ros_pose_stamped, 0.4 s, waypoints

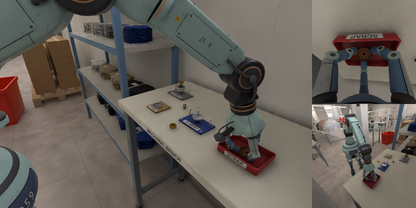R 686 8 25, 29 1 -96, 16 99 6, 38, tips 0 -27 146, 24 13 147, -23 13 147. Base. Camera 370 -346 390, 13 88 -46, 99 -16 -3
pose: {position: {x: 0.6864, y: 0.0075, z: 0.0253}, orientation: {x: 0.084, y: 0.986, z: 0.017, w: 0.144}}
gripper: {position: 0.0376}
thumb: {thumb_x: 0.0000, thumb_y: -0.0268, thumb_z: 0.1464}
index: {index_x: 0.0236, index_y: 0.0131, index_z: 0.1466}
middle: {middle_x: -0.0231, middle_y: 0.0131, middle_z: 0.1468}
base: {forward: 0.0000, left: 0.0000, turn_left: 0.000}

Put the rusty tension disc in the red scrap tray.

pose: {position: {x: 0.6864, y: 0.0074, z: 0.0258}, orientation: {x: 0.084, y: 0.986, z: 0.017, w: 0.144}}
gripper: {position: 0.0443}
thumb: {thumb_x: 0.0000, thumb_y: -0.0299, thumb_z: 0.1464}
index: {index_x: 0.0263, index_y: 0.0148, index_z: 0.1465}
middle: {middle_x: -0.0258, middle_y: 0.0149, middle_z: 0.1467}
base: {forward: -0.0001, left: 0.0000, turn_left: 0.000}
